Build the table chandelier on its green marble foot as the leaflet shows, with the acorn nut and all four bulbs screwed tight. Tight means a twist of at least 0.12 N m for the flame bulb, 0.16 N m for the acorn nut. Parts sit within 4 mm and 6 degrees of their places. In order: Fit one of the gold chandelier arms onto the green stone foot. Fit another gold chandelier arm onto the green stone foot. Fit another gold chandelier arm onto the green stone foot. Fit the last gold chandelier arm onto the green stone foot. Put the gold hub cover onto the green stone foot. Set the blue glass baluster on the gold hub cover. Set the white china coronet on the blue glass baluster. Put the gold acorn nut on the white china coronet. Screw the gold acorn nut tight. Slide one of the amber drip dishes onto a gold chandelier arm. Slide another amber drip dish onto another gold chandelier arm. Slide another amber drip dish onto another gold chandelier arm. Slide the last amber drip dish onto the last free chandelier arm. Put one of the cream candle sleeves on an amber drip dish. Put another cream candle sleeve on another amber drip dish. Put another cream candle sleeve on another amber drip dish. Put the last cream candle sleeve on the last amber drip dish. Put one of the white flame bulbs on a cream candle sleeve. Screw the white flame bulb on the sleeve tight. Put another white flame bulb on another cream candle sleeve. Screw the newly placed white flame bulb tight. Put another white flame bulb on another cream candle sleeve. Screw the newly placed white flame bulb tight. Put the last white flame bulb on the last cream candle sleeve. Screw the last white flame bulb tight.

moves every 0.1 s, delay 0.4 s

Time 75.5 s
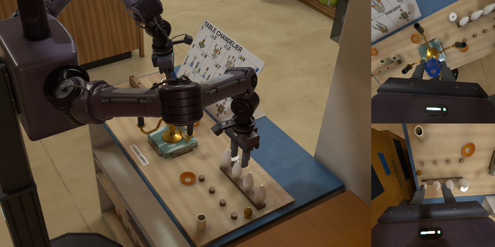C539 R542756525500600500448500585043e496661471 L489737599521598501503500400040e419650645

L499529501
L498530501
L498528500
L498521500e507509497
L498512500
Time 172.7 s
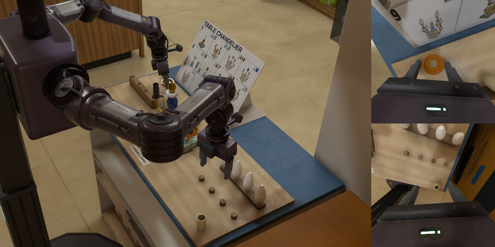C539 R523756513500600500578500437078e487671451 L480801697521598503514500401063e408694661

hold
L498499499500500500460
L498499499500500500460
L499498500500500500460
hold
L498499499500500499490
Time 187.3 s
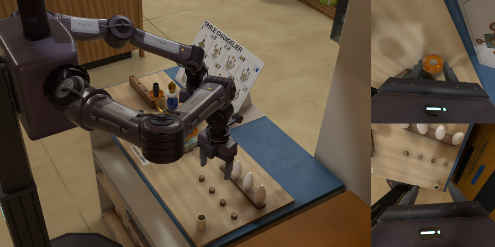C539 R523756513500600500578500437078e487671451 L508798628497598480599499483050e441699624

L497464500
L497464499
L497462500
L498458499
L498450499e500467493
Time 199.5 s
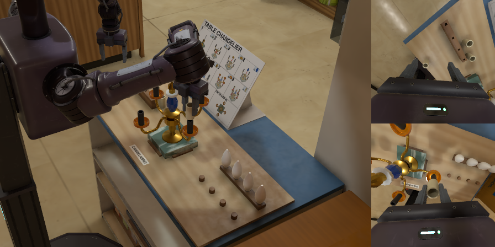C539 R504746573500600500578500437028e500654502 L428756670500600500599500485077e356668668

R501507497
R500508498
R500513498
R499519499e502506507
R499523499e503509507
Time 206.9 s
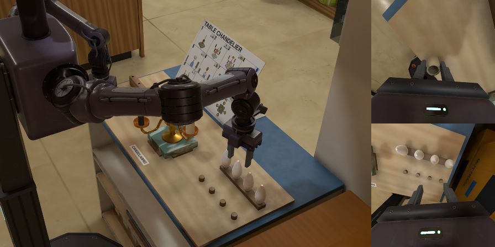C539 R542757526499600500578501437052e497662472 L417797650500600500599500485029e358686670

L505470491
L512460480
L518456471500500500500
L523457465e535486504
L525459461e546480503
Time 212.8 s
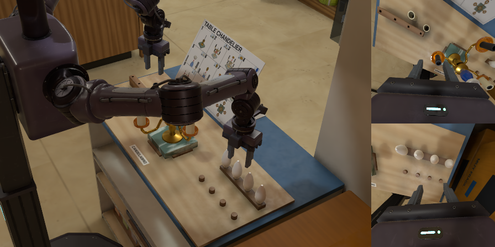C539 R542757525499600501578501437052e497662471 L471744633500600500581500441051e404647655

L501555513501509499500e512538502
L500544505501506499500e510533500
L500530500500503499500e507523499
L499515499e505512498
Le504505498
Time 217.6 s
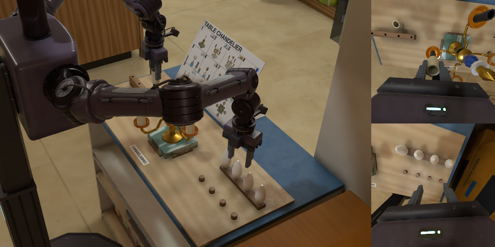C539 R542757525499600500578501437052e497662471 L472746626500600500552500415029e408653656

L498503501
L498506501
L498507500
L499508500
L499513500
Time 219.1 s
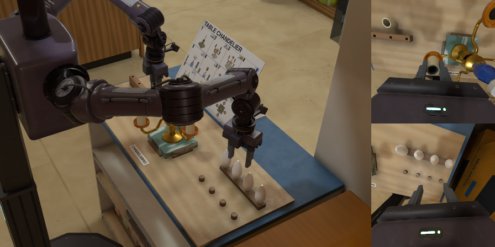C539 R542757525499600500578501437052e497662471 L472762626500600500552500415029e412661657

hold
hold
hold
hold
hold
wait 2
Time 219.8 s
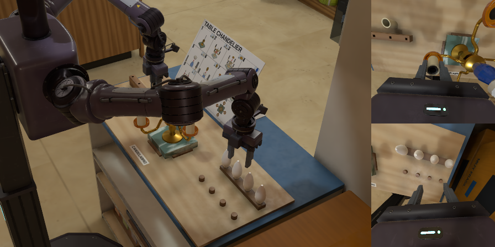C539 R542757525499600501578501437052e497662471 L472762626500600500552500415036e412661657

hold
L499489500
L499477500e497487497
L498468502e493481497
L497465507
L497475518
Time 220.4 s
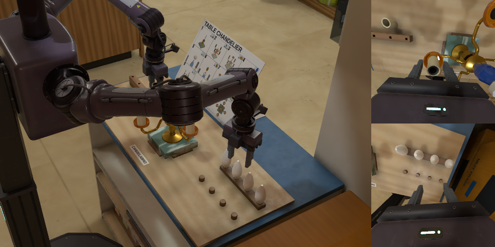C539 R542757525499600500578501437052e497662471 L472762626500600500552500415052e412661657

L497490529
L497508541
L496522548
L496531548
L496535546500501499500
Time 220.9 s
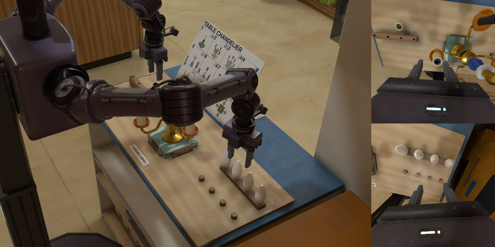C539 R542757525499600501578501437052e497662471 L472747631500600500552500415052e406653657

L496539544e500528509
L496541541e501536509
L496542537e504532505
L496540532e508530501
L498531521e508526499
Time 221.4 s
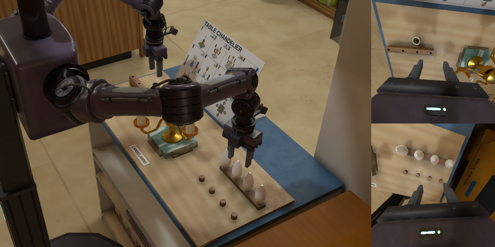C539 R542757525499600500578501437052e497662471 L470762657500600499552499414052e402660662

L498521510e505519499
L499510503
hold
hold
hold
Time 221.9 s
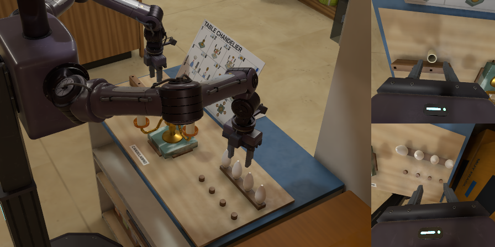C539 R542757526499600500578501437052e497662471 L469783674500600499552499414052e403677665

L499509500
L499519500501500501500
L499521500
L499519500
L498516500
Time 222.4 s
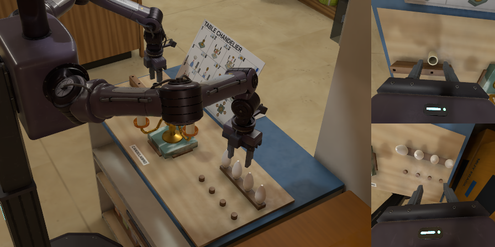C539 R542757525499600500578501437052e497662471 L469785674501600500552499414052e403679665

L498512499
L498506499
L499501500
hold
hold
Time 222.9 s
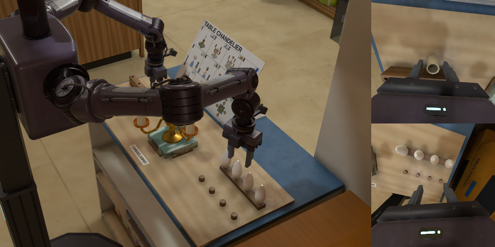C539 R542757525499600500578501437052e497662471 L469796674499600500552501414052e406685664

L499499500500499499460
L499499500500499499460
L498499499500500500460
hold
hold
L499500500500500500460
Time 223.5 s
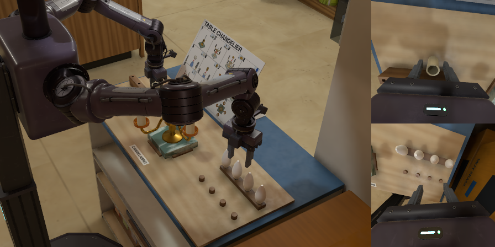C539 R542757525499600500578501437052e497662471 L469797675500600501552500415052e406686663

L499500500500500500471
hold
L499498500
L499489499
L501477496
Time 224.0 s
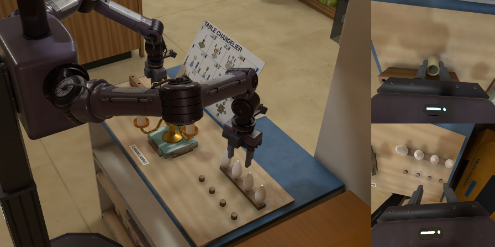C539 R542757525499600500578501437052e497662471 L469797674500600501552501415028e406686663

L508465488
L515458479
L520457471
L524459466e520481487
L526461465e523482484
L527463463e525484481
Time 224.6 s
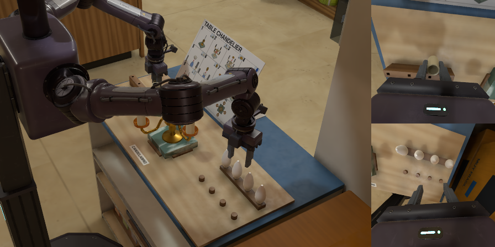C539 R542757526499600500578501437052e497662471 L471788672500600501552500415028e405681664

L527465463e528486477
L528467461e529482472
L528469461e530481467
L529470460e530481462
L530472459e530486458
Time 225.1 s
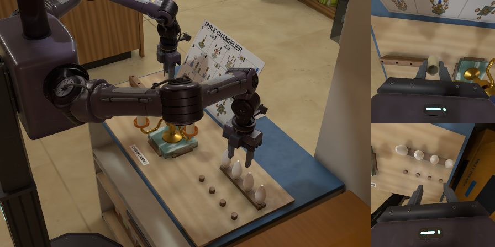C539 R542757525499600500578501437052e497662471 L485765654500600501552501415028e414671658

L530475459e529490454
L528482461e527495452
L526489465e524502454
L517500476
L507508488
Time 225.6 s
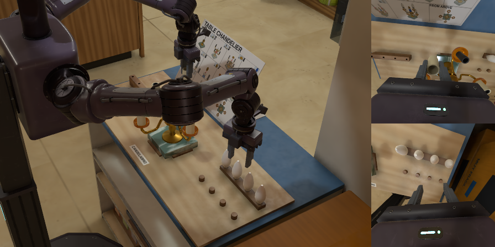C539 R542757525499600500578501437052e497662471 L502748632500600501552501415028e430660640

L501507496
hold
hold
hold
hold
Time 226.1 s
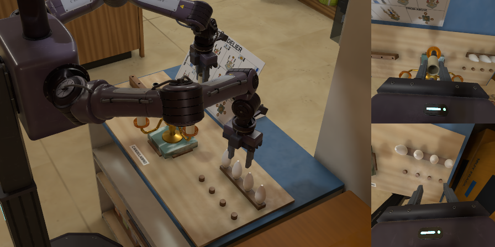C539 R542757525499600501578501437052e497662471 L515745616499600501552501415028e440661622

hold
L497500501
L496500501
L496500501
hold
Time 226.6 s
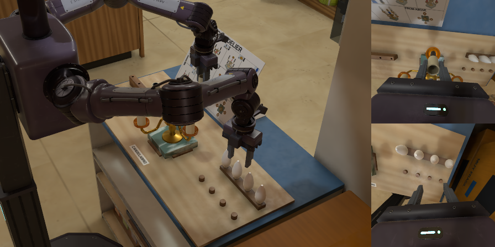C539 R542757525499600500578501437052e497662471 L515746616500600501552501415028e440661621

hold
L497502500
L496506499
L496507499
L497508500499500500500
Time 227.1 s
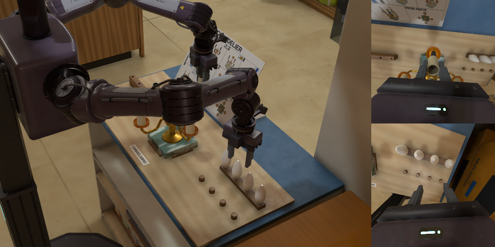C539 R542757525499600500578501437052e497662471 L515746616500600501552501415028e440661622

L497512501
L497518501
L498523500
L497525500
L497520501
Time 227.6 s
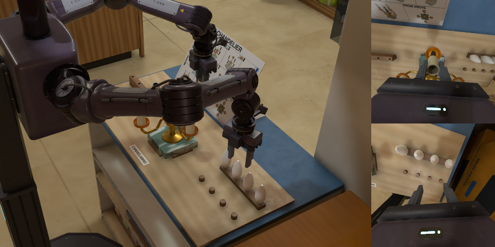C539 R542757525499600500578501437052e497662471 L514750616499600500552500415028e440663623

L497511500
L497504500
hold
hold
hold
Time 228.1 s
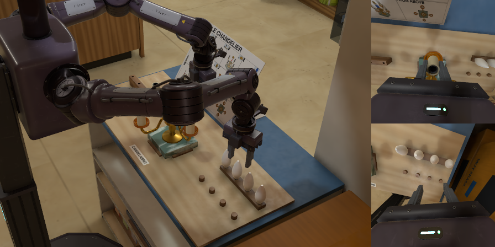C539 R542757525499600500578501437052e497662471 L514761616499600500552500415028e442669623

L497500500500500500524
hold
hold
hold
hold
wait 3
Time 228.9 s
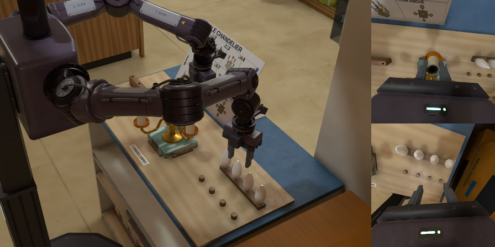C539 R542757525499600500578501437052e497662471 L514762616500600500552500415032e442670623

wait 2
R506504498500493499506e505509506 L498488501
R514510497500484499500e507512509 L496475502
R517514496500473500500e509513514 L487465508
R518513496500463500500e509512516 L475460515
R516512497500458499500e508512514 L463464524
R515512497500455499500e508513515 L453472531
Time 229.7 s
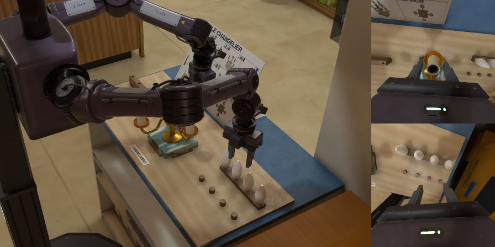C539 R544757525500600500581500441052e497663471 L514760616500600500552500415052e442669623

R516514496500456499500e508513517 L448481534
R517515496500460499500e507514517 L448489534e459484533
R515516497500471499500e507514517 L448494534e457484527
R510515497500483499500e505512514 L447497534e455491527
R504507498500492499500e503508509 L446500534e454499526
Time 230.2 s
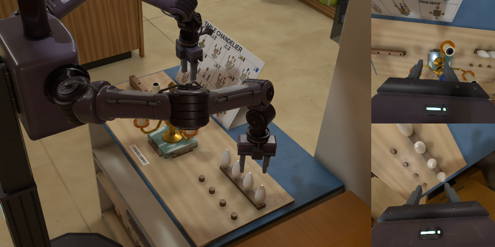C539 R553765523500600500600500498058e501669477 L503743624500600500552500415052e427654640

R500500500 L446504535e454504523
L447507535
R498499500 L448509534
L448512534
L450516533
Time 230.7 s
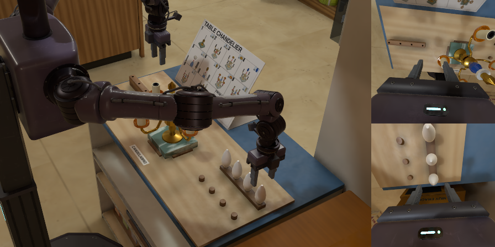C539 R562773521500600500586500552058e503675483 L471739644500600500552500415052e399648658

L454521530
L460524526
L472523517
L485520508
L495511502
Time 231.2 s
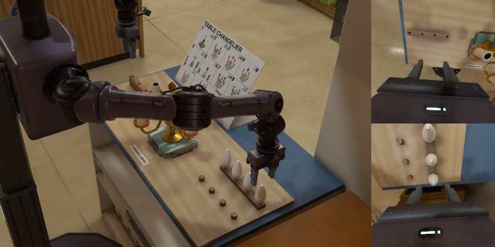C539 R561773522500600500586500552058e503675483 L442745663500600500552500415052e370656667

L499503500
hold
hold
hold
hold
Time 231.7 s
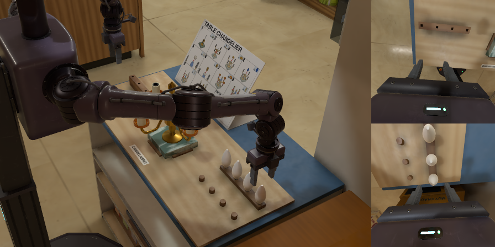C539 R561773522500600500586500552058e503675483 L430756671500600500552500415052e359665668

L500499499
L501498499
hold
R498499500 L499499499
hold
hold
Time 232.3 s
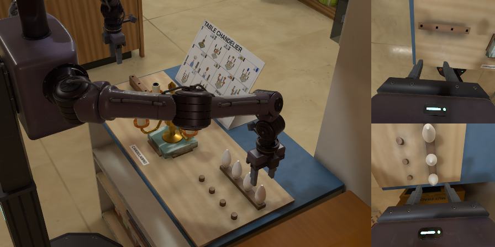C539 R561773522500600500586500552058e503675483 L430756671500600500552500415052e359665668

R499509498
R500521498500499500500
R500529498e503522510
R500532499500500500500 Le503502501
R499529498
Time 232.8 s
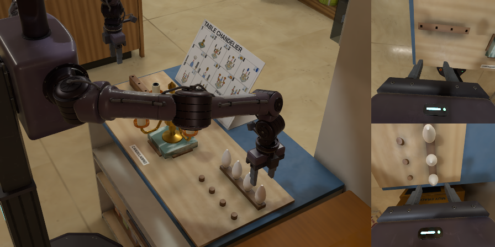C539 R561774522500600500586499552058e503675483 L430756671500600500552500415052e359665668

R498522500
R499515500
R499512499
R499507499
hold
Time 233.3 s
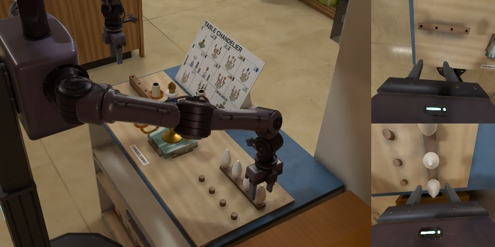C539 R562790521500600500585500552058e504685486 L430756671500600500552500415052e359666669

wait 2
R498499500500500500460
R498499500500500500460
R499499500500500500460
R499499499
R499499499500500500460
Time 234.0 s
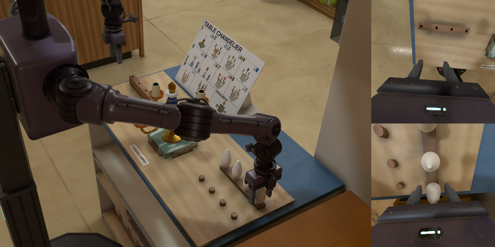C539 R562794521500600500585500552058e504688488 L430756671500600500552500415052e359666669

R499499499500500500490
R498493499500500500490
R498483499500500500490
R499472500500499500500
R498464500500496500500
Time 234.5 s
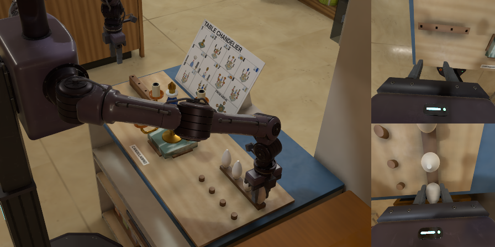C539 R562794521500600500585500552033e504688488 L430756671500600500552500415052e359666669

R495458507500489500500e499475499
R490452519500481500500
R484451530500471500500
R480457538499462500500
R479465540499456501500
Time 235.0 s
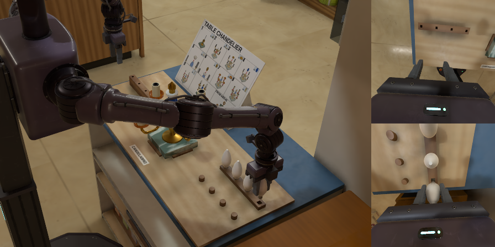C539 R561783522500600500584500555033e504682484 L430756671500600500552500415052e359666668

R480471539500453501500
R482477536501451500500
R482481533500450500500e498481524
R484484531500450500500
R485485530500450500500
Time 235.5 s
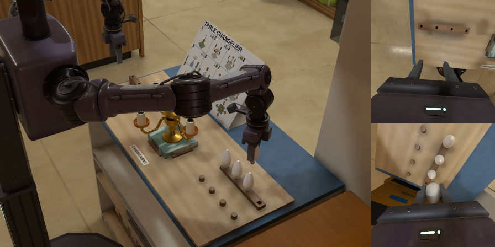C539 R553759538500600499537500593033e503667488 L430756671500600500552500415052e359666668

R485487529500451501500
R485488528501451501500
R485489528501450500500
R485489528500450500500e494492526
R484489530500450500500
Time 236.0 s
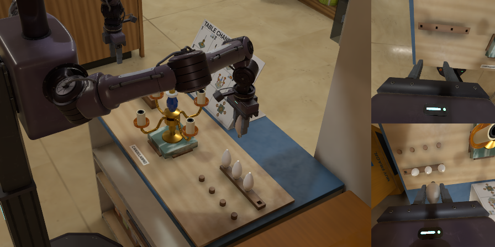C539 R544749557500600499445501583033e501657499 L430756671500600500552500415052e359666669

R483489532501450500500e493495528
R483490534501450500500e492497531
R481491537500450500500e488495536
R478491542500451500500e486499540
R475492548500454500500e482503545
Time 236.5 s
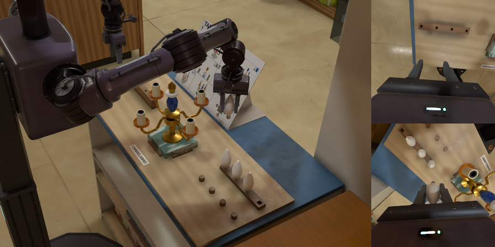C539 R535743574500600500400500502033e498651512 L430756671500600500552500415052e359666669

R474497551500459500500
R475502550501467500500
R480509540501476500500
R487514523501485500500
R494512509501492500500
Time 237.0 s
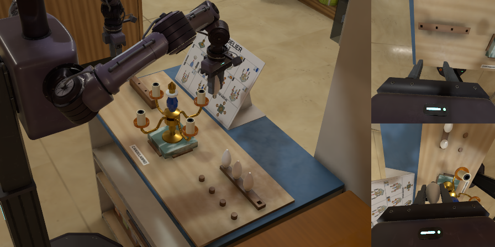C539 R524738597500600500440500420033e490649531 L430756671500600500552500415052e359666669

R499505501
hold
hold
R498500498
R498501497
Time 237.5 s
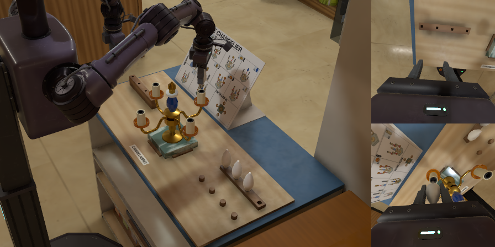C539 R514743616500600500477500403033e481654547 L430756671500600500552500415052e359666669

R499504496499500500500
R500506496
R500507497
R500508497
R499508497
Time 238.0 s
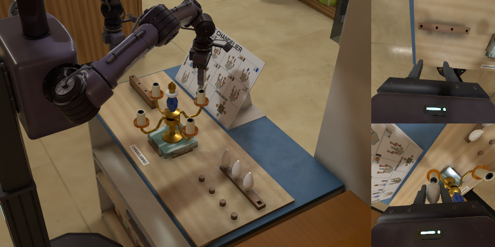C539 R514744616500600500477500403033e481654547 L430756671500600500552500415052e359666668

R498506498
R498503498
hold
hold
R498501498500510500500
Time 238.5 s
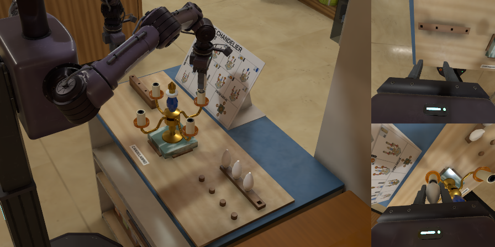C539 R515748616500600499477499403033e482656548 L430756671500600500552500415052e359666668

R498501498500521500500
R498501498500534500500
R498501498500544500500
R498501497500550500500
R498501497500553500500
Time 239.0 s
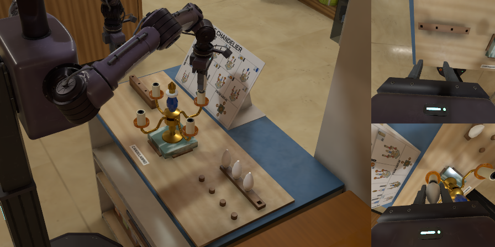C539 R515749616500600499467500406033e482657548 L430756671500600500552500415052e359666669

R498501498500553500500
R498501498500553500500e501511503
R498501498500553500500e499505503
R498501498500553500500e499504502
R498501498500553500500e499504502
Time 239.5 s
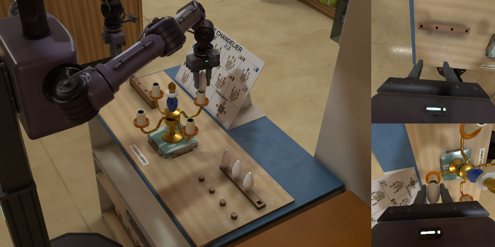C539 R515749616500600500406500466033e485662547 L430756671500600500552500415052e359666668

R498501498500554500500e499504502
R498501498500553500500e499504502
R499501498500553500500e498503503
R499501498500553500500e498502502
R498501498500553500500e498502503
